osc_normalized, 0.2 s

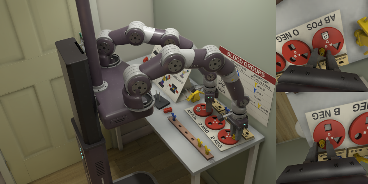R 500 -301 40, 0 0 -100, 2 100 0, 28. L 504 -63 43, 1 0 -100, 52 85 1, 28. Base. Camera -316 -1201 1164, 28 76 -58, 91 -40 -8

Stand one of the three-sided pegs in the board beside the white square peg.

[0.000, 0.000, 0.000, 0.000, 0.000, 0.000, 0.40, -0.003, -0.001, 0.144, 0.000, 0.000, 0.000, 0.40, 0.000, 0.000, 0.000]
